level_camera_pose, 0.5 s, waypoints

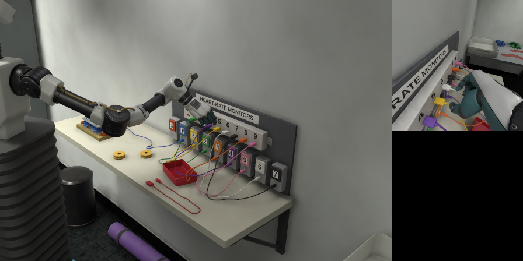R 69 717 1714, 40 84 36, 67 0 -74, 18, tips 15 24 124, 15 70 125, 6 43 74, -10 40 66, -22 40 59. Base. Camera 1829, 0 41 91, 100 -1 0
R517679679540584536567500426018t500500500i500500500m500500500r500500500l500500500 B500500500

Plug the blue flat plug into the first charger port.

R504672682536591521578483440017i500501500l500500499
